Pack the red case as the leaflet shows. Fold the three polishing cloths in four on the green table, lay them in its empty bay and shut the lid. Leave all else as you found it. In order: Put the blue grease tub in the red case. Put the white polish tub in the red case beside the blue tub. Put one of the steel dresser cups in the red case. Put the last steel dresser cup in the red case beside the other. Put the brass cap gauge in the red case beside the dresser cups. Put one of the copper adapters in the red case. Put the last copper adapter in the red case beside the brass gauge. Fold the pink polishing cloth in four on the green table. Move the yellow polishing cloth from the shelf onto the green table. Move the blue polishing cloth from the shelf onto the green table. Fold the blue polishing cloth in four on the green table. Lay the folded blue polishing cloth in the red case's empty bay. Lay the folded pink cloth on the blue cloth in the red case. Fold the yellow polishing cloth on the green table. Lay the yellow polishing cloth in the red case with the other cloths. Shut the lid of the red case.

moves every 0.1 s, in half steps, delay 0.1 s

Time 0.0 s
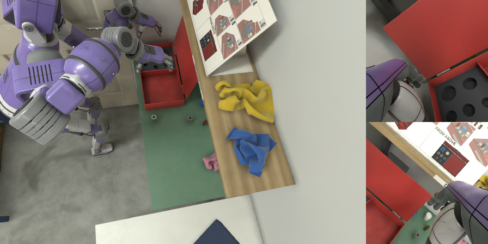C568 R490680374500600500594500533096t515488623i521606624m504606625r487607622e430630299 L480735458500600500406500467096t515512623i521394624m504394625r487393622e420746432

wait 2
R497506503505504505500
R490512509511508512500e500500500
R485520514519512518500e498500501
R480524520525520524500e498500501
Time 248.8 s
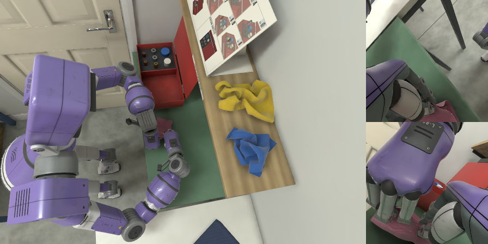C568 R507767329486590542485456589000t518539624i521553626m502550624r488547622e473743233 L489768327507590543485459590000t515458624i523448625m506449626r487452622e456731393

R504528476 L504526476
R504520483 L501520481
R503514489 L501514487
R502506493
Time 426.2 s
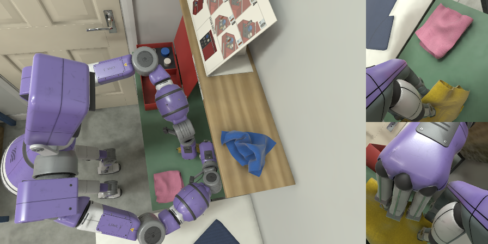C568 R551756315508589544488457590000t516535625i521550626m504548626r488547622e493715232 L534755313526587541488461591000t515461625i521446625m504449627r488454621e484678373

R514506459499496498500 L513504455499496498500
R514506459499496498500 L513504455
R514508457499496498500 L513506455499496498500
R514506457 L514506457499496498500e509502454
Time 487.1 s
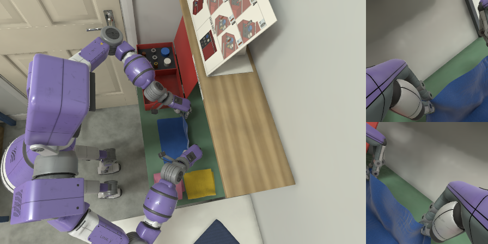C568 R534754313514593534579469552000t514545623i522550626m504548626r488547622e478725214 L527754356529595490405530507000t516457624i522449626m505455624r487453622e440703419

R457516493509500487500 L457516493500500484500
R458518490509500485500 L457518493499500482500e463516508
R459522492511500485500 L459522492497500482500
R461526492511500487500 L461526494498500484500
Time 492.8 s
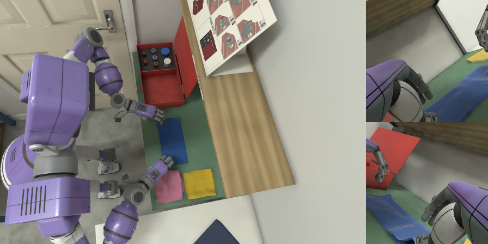C568 R505763302528583548563446557023t515528624i521566625m504566625r487567622e452727194 L496763350551585484418553519023t515472624i521434625m504434625r487433621e417707424

R510464499482482511500 L504466491509524518500
R510468499482484511500 L504466491509522518500
R506476498488488509500 L502476493507516513500
R504484499493492506500 L501484496504512509500
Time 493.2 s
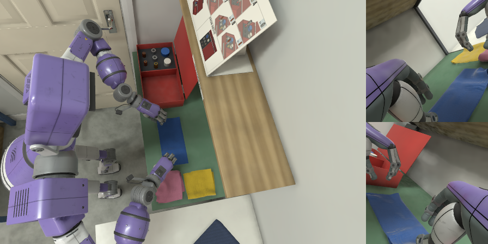C568 R506756301515591539558460571023t515528624i521566625m504566625r487567622e464715193 L496756348537592484416540538023t515472624i521434625m504434625r487433621e419700426

R502492499497494503500 L499492498
hold
hold
hold
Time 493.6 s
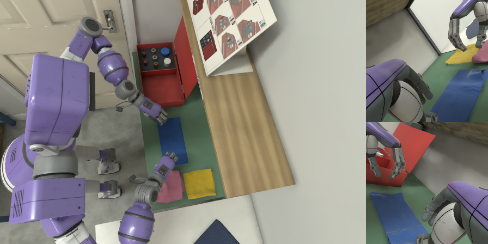C568 R507755301513592538557462573023t515528624i521566625m504566625r487567622e465713193 L496755348534593484416538540023t515472624i521434625m504434625r487433621e419699426

R503500505498498501500t500494500i500506500m500506500r500506500 L501502498502504499500t500506500i500494500m500494500r500495500
R509502510496494501500t500488500i500512500m500511500r500512500 L505502495502508501500t500511500i500489500m500488500r500489500
R515504517494486502500t500484500i500516500m500516500r500516500 L508504492505514505500t500516500i500484500m500484500r501487500
R521506524492480502500t500482500i500517500m500517500r500517500 L507508488508520506500t500517500i500483500m500483500r501485500
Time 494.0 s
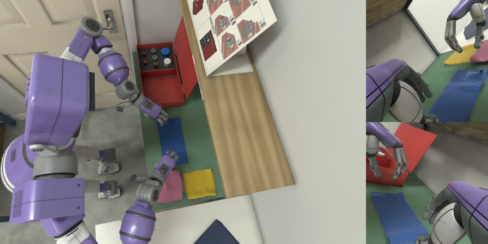C568 R508755302511593536555464576040t515520624i521575625m504575625r487575622e469712196 L497755347533593484418536544039t515480624i521426625m504425625r487425622e421699426

R524506527490478501500t500485500i500514500m500514500r500514500 L508510483510524506500t500516500i500485500m500486500r500485500e532490498
R524508529488476501500e553470538 L508508483510526506500m500491500
R524508529488476501500e554464540 L510506483510524506500
R526506528488478501500e548470543 L510508483510524506500r500498500
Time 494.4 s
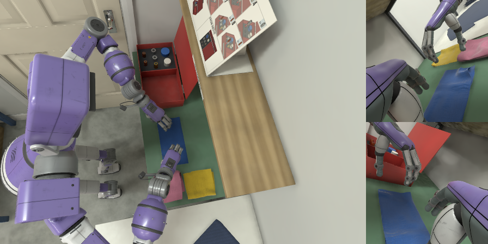C568 R513757308504595530541471586073t515503624i521591625m504591625r487592622e480706203 L498757344526595486426529561074t515498624i521409625m504409626r487409622e428697425

R524508527488478503500 L508510483510526506500
R524506529490476501500 L510508483512526505500
R522508529490476501500 L510510483512526505500
R520510530488476501500 L510510481511526503500
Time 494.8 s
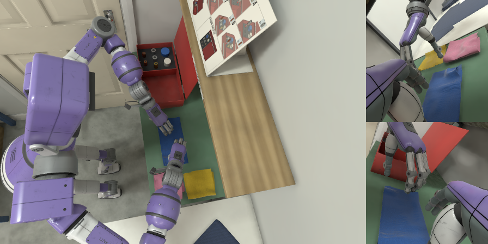C568 R518759314498598521524480595074t515502624i521591625m504591625r487592622e488703213 L500759339519598490440520577075t515499624i521408625m504408625r487408622e438693422

R515514533489478499500 L511512480511526503500
R511516534491478496500 L513516480511524501500
R509518535490478494500 L513518480511526501500
R507518535490478494500 L513518478510526499500
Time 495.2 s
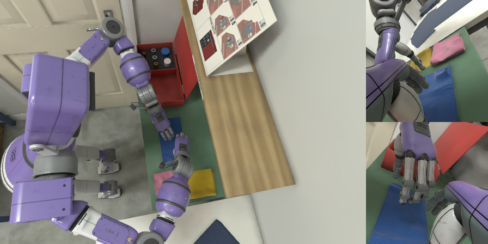C568 R521763321496599513507487599074t515502624i521591625m504591625r487592622e494704225 L503763335516599494456513589075t515499624i521408625m504408625r487408622e448689417

R505518536490478494500 L513518478510526499500
R505518536491478496500 L513518478510526499500
R507518533491478496500 L513518480510524499500e547482467
R506520531491480496500e512500555 L510520483510522499500
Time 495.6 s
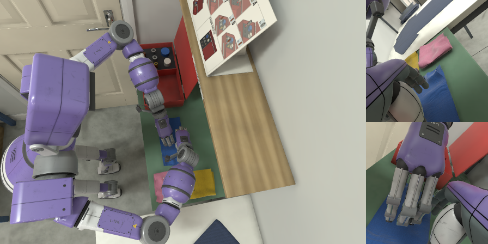C568 R522767329498600506489494599074t515502624i521591625m504591625r487592622e497706237 L505767331516599499473506596075t515499624i521408625m504408625r487408622e459686411

R504522522493486496500 L507522488506516500500
R502522514497492497500 L504524491504510501500
R500526506 L501526496
R501524502 L502524499
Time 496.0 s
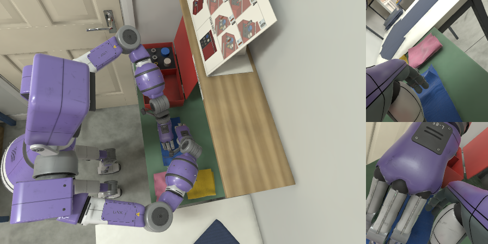C568 R523771332499600502482498598074t515502624i521591625m504591625r487592622e498708244 L506771329516599501482502598075t515499624i521408625m504408625r487408622e463687407

R500520500 L500518500
R500512500 L500512500
hold
hold
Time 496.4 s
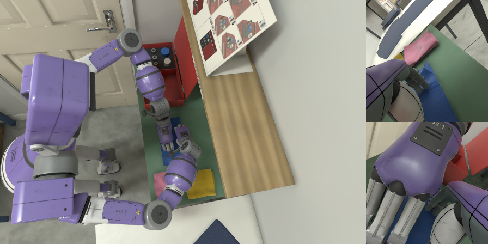C568 R523775332499600502482497598074t515502624i521591625m504591625r487592622e498710244 L507775329516599501482502598075t515499624i521408625m504408625r487408622e464689406

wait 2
R500502500 L500502500
R500504500498498501500 L500504500
R500506500 L500506500
R500508500 L500506500
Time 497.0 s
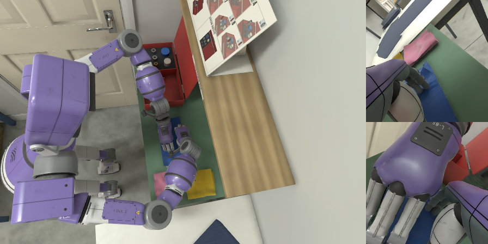C568 R523775332499600502482498598074t515502624i521591625m504591625r487592622e498710245 L507776329516599501481502598075t515499624i521408625m504408625r487408622e464689406

R500508500 L498506501
R500506500499500498500 L498506501
R500506500 L500506500
R500506500 L500506500
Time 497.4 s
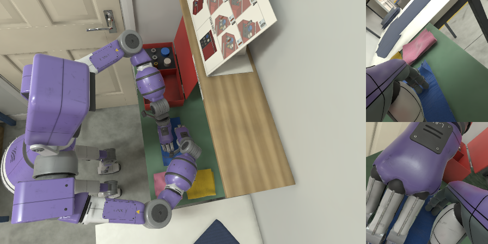C568 R523777332500600501482499598074t515502624i521591625m504591625r487592622e498711245 L506777329516599501481502598075t515499624i521408625m504408625r487408622e464690406

R500506500
R500500500 L500500500t501499500
hold
hold
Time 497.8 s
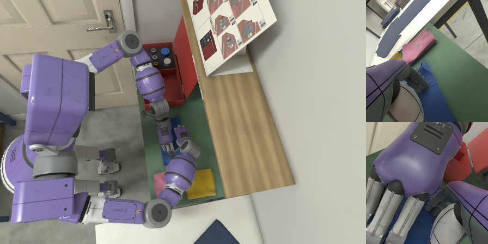C568 R523777332500600501482499598074t515502624i521591625m504591625r487592622e498710245 L506777329516599501481502598075t515498624i521408625m504408625r487408622e464690406

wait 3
R499502498 L500502500
R499504498 L500504500
R500508500 L500506500
Rt501500500
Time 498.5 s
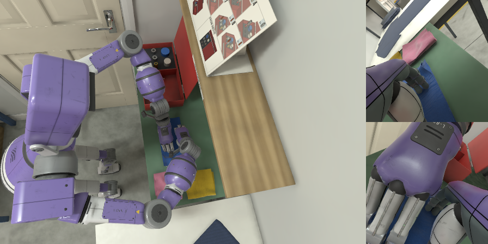C568 R523777332500600501482499598075t515501624i521591625m504591625r487592622e497711245 L506777329516599501481502598075t515499624i521408625m504408625r487408622e464690406

hold
R499510498 L502506501t501499500
Rm499501500
Rt501501500
Lt500498501
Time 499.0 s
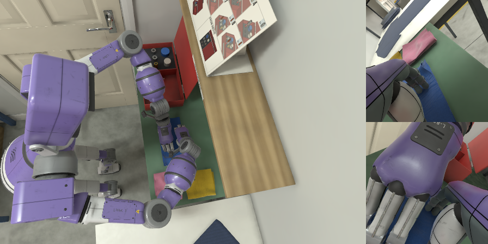C568 R523777332500600501482499598075t515501624i521591625m504592625r487592622e498711245 L507777329516599501481502598075t515499624i521408625m504408625r487408622e464690406

hold
Rt501502501
Rt500507500i500494500m500495500r500495500 L501508502t500496500i500505500m500505500r500505500
R500508500
Rt500506500i500494500m500495500r500495500 Li500505500m500505500r500505500
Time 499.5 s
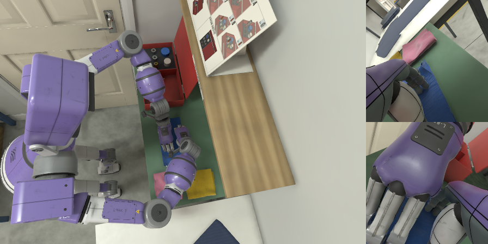C568 R523777332500600501482499598069t514503624i521587625m504589625r487588622e498711245 L507777329516599501481502598072t515498624i521410625m504412626r488412622e464690406

Rt501507500i500495500m500495500r500495500 L500506500t500495500i500506500m500505500r500505500
Ri500495500m500495500r500495500 Li500506500m500505500r500505500
Rt500507500i500495500m500495500r500495500 L501508502t501495500i500506500m500505500r500505500
Rt500507500i500495500m500495500r500495500 Lt501495500i500506500m500505500r500505500
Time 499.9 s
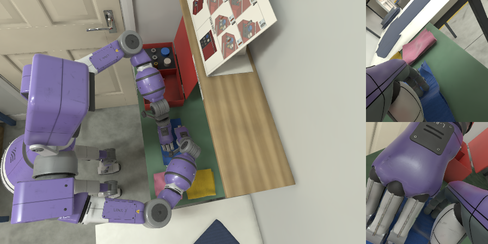C568 R523777332500600501482499598059t515507624i521581625m504582625r487582622e498711245 L507777329516599501481502598063t514495624i521415625m504419626r488418622e464690406

Rt500507500i500495500m500495500r500495500 Lt501494500i500506500m500505499r500505500
Ri500495500m500496500r500495500 L501506502t501494500i500506500m500505499r500505500
Rt501506500i500495500m500496500r500495500 Lt501494500i500506500m500505500r500505500
Rt501506501i500495500m500496501r500495500 L501508502t501494500r500505500
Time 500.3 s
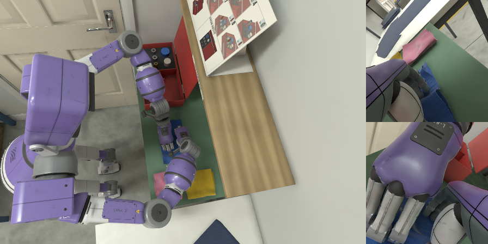C568 R523777332500600501482499598049t514511624i521575625m504577625r487575622e498711245 L507777329516599501482502598053t514491624i521420625m504425625r488425622e464690406

Rt501506501i500495500m500496501r500495500 Lt501494500i500505500m500504500r500505500
R499510498i500495500m500495500r500495500 Lt501494500m500505500r500505500
R499510498t500506500i500495500m500494500r500495500 Lt501494500i501504500m500505500r500505500
Ri500495500m500495500r500495500 Lt501494500i501504500m500505500r500505500
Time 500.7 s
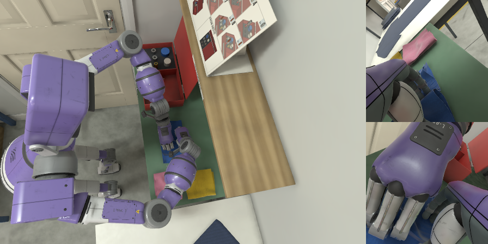C568 R523777332500600501482499598041t514514624i521569625m504570625r487569622e498710245 L507777329516599501481502598045t514487624i521423625m504431625r488431622e464690406

R500508500t501506500i500495500m500495500r500495500 Lt501494500i500504500m500505500r500505500
Rt501506500i500495500m500495500r500495500 Lt501494500i500504500m500505500r500505500
Rt501506500i500495500m500495500r500495500 Lt501494500i500504500m500505500r500505500
Rt500507500i500495500m500495500r500495500 L501506502t501494500i500504500m500505500r500505500
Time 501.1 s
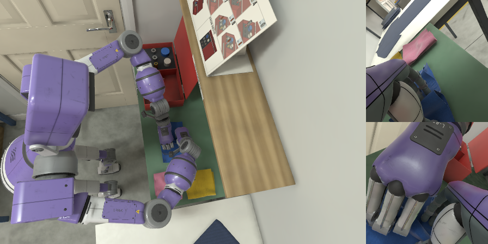C568 R523777332500600501482499598031t515517624i521563626m504564625r487562622e498710245 L507777329516599501481502598036t514483624i521426625m504437625r488438622e464690406

Rt500507500i500495500m500495500r500495500 Lt501494500m500505500r500505500
Rt500507500i500494500m500495500r500494500 L501508502t500494500i500504500m500505500r500505500
Rt501507500i500494500m500494500r500494500 Lt500495500m500505500r500506500
Rt501507500i500494500m500494500r500494500 Lt500494500i500503500m500505500r500506500
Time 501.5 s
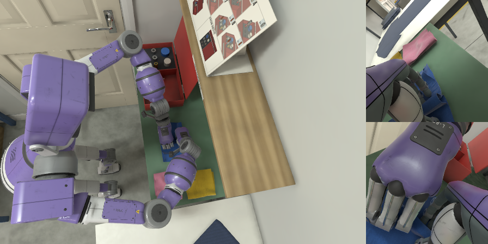C568 R523777332500600501482499598019t515523625i521557626m504557626r487555622e498711245 L507777329516599501481502598028t514479624i520429625m504443625r488444622e464690406

Rt500507500i500493500m500494500r500494500 Lt501494500i501504501m500505500r500506500
Rt500507499i500493499m500494499r500494500 Lt501493500m500506500r500506500
Rt500508500i500492498m500494500r500495500 Lt501493500i500504500m500506500r500506500
Rm500495500 L499508502t500494500i500506500m500506500
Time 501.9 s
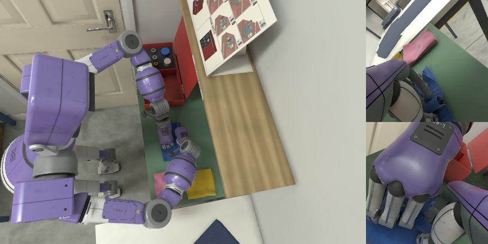C568 R523777332500600501482499598006t515529624i521550626m504551625r487549622e498711245 L507776328516599500482503598017t515473625i521433626m504448626r487451622e464690406

Rt500502500i500498499m500498500 L499508504t500493500i500506500m500505499
Rt502518495i499490496m501494497 Lt500493500i500505500r500501499
Rt504532487i497481492m501490495 Lt501492499i500506499
R498508501t505541479i496476487m501487493 Lt501491499i500506499
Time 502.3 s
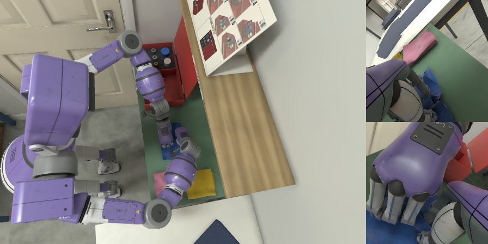C568 R523777332500600501482499598001t515532625i522548625m503548626r487547622e498711245 L507776328516599500482503598008t514468625i521438626m504451626r487453622e464690406

Rt505541479i496476487 Lt501496499i500506500
Rm502486492
Rt506541479 Li500506500
Li500508499
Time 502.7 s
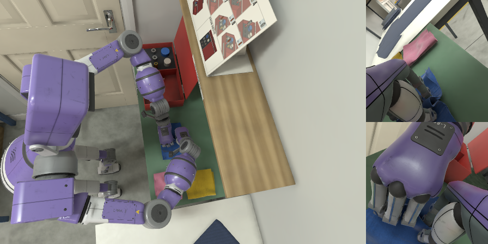C568 R523776332500600501482499598000t515533624i521548625m505549626r487547622e498711245 L507776328516599500482503598005t514468625i521443626m504451626r487453622e464690406

Lt501489498i500506498m501503499
Lt503474491i499513494m501508496
L499508502t506461481i499519490m502513493
Lt506459478i499521489m502515492
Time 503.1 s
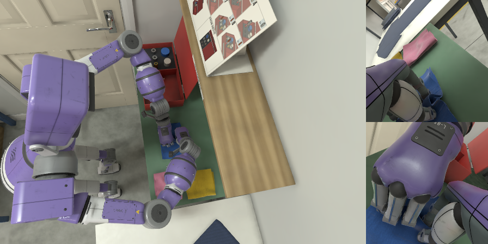C568 R523776332500600501482499598000t515533624i521548625m505549626r487547622e498711245 L507776329516599501482502598000t514464624i520448625m503451626r487452622e464690406

R501508498
L499508502
Rt506541479 Lt506460478
Li499521489
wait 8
L498510501
hold
L499508502
hold
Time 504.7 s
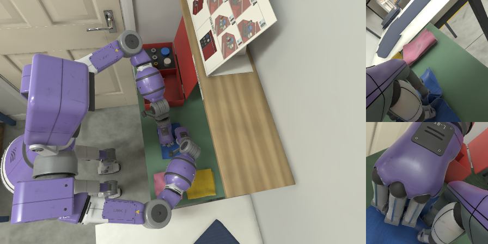C568 R523776332500600501482499598000t515533624i521548625m505549626r487547622e497711245 L507776329516599501482502598000t514463624i521448625m503450627r487452622e464690406

R502510499
hold
R501508498
hold
L498510501
hold
L499508502
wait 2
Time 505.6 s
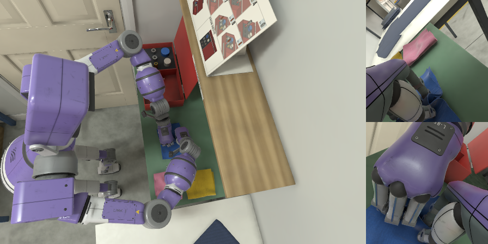C568 R523776332500600501482499598000t515533624i521548625m505549626r487547622e497711245 L507776329516599501482502598000t514463624i521447625m503450627r487452622e464690406

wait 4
R501504498 L498504501
R499498498 L498498501
R499488498500498500500 L498488499502500499500m503515491
R501478496501498498500 L497478497501498498500
R501472496 L499470496
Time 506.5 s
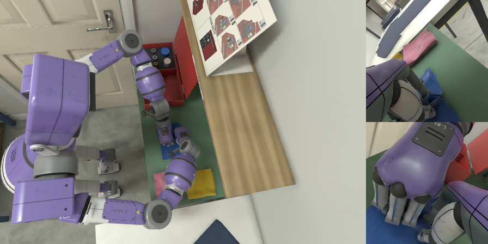C568 R523775332500600501481499598000t515534624i521548625m505549626r487547622e498709244 L506775329517599502482501598000t514463624i521448625m503450627r487452622e463689407

R501468496501500498500 L499468496
R499466496499498498500 L499468496499498498500t506460478
R498466494499498496500 L497468495
R499464490497498497500 L497464490497498497500
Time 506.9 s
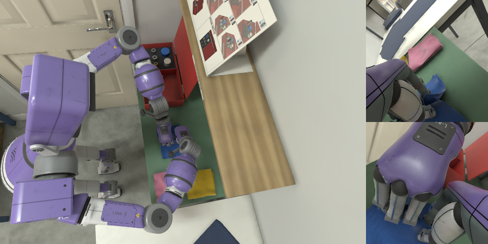C568 R523767331503600502480499598000t515534624i521548625m505549626r487547622e498706241 L506767328518598502480502598000t514463624i521448625m503450627r487452622e462686408

R500460485495498495500 L498460484495498495500
R502458483492498494500e507460488 L499458482494498493500
R501456481492498494500 L499456482492500494500
R501456481492498494500 L499456480492498494500e493484506
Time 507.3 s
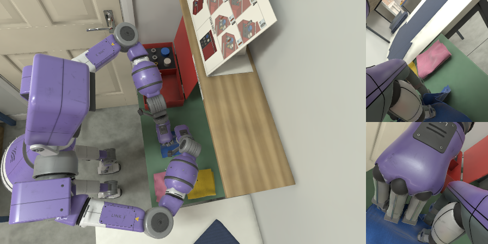C568 R523759327507600498479504598000t515534624i521548625m505549626r487547622e500698238 L506759324522597498479506598000t514463624i521448625m503450627r487452622e460684409

R501456479490500494500 L499458480492498494500
R502460477490500492500 L500460475490498492500
R501466473490498494500 L501466473490498494500
R502478467488498495500 L502478467488500495500
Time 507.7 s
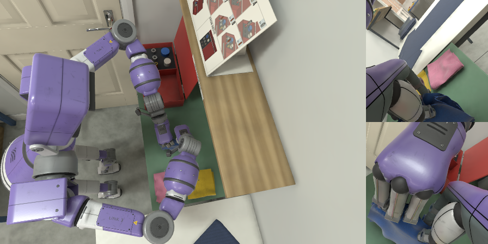C568 R523749322512599491479512597000t515534624i521548625m505549626r487547622e500691235 L506749318527596491479515597000t514463624i521448625m503450627r487452622e460682410

R504490460486498495500 L504490460488500495500
R505498457486498495500 L503498458486498495500
R506500459488500495500 L504502460488498495500
R504502468491500496500 L504504468491500496500
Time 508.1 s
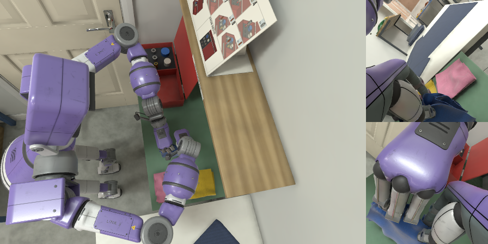C568 R524747313516597482479522595000t515534624i521548625m505549626r487547622e499688231 L507747309531594483479524595000t514463624i521447625m503450627r487452622e463688407

R503502479493500498500 L503502479493500498500
R501502489
L499502498
hold
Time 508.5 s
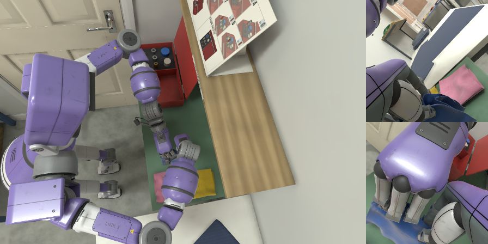C568 R524748310517596479479524595000t515534624i521548625m505549626r487547622e498688229 L508748306532593480479527594000t514463624i521447625m503450627r487452622e463691406

hold
hold
hold
hold
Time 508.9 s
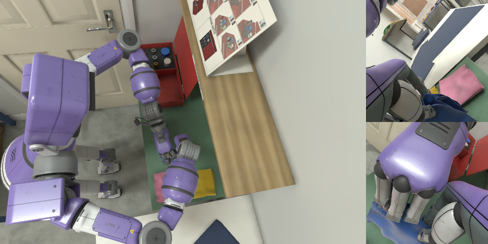C568 R524748310517596479479525595000t515534624i521548625m505549626r487547622e498688229 L508748306532593480479527594000t514463624i521447625m503450627r487452622e463691406

hold
hold
hold
hold
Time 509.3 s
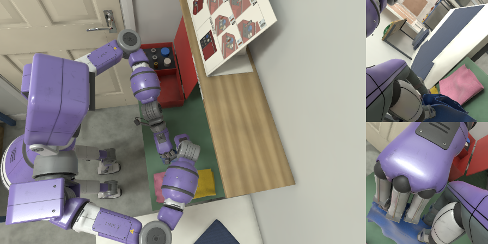C568 R524748310517596479479525595000t515534624i521548625m505549626r487547622e498688229 L508748306532593480479527594000t514463624i521447625m503450627r487452622e463691406

hold
hold
hold
R501504502498500501500 L498504501498500499500
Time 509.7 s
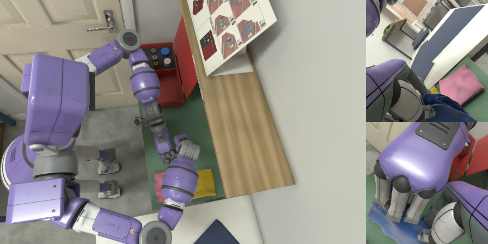C568 R524748310517596479479524595000t515534624i521548625m505549626r487547622e498688229 L508748306532593480479527594000t514463624i521447625m503450627r487452622e463691406

R501512502494500500500 L499512502493500498500
R499522504487500499500e509494527 L500522506487500497500
R500526508483500498500 L498528509483500496500
R498528515483500498500 L497530513483500498500
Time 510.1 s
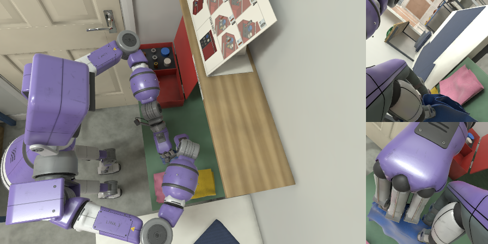C568 R524752310517594471479532592000t515534624i521548625m505549626r487547622e500687234 L507752307534590473480535591000t514463624i521447625m503450627r487452622e460697409

R497528521485500500500 L497528519485500498500
R495526528487500499500 L495526528487500497500
R493522535491500498500 L493522535491500498500
R491518537 L494518539496500499500
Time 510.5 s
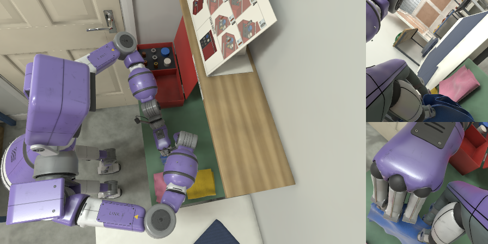C568 R523757316517591462480541589000t515534624i521548625m505549626r487547622e502689244 L507757312535587464481544588000t514463624i521447625m503450627r487452622e455699412

R494516539 L494516539
R494512541 L492512541
R492506541 L492508541
R490504542502500499500e499500537 L493506543502500501500
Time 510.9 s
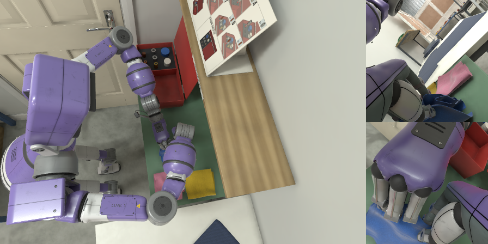C568 R522760324517591462480541589000t515534624i521548625m505549626r487547622e502691253 L505760320535586464481545587000t514463624i521447625m503450627r487452622e452692415

R492506541504500501500e499500535 L492504541
R494506541 L492504541504500501500
R492506541502500501500 L492506541
R492502541504500501500 L494504539502500501500
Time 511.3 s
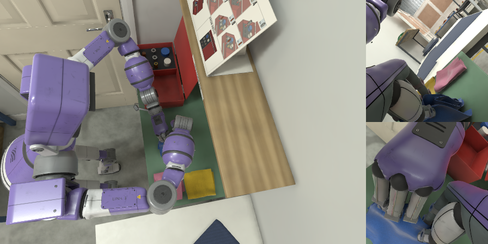C568 R520761334517592464479539590000t515534624i521548625m505549626r487547622e502692261 L504761330535587466481543588000t514463624i521447625m503450627r487452622e450685417

R494504539 L494504539503500503500
R495504528502500499500 L495504528e491486504
R496502517 L496504517502500501500e491498504
R498500509 L498502509
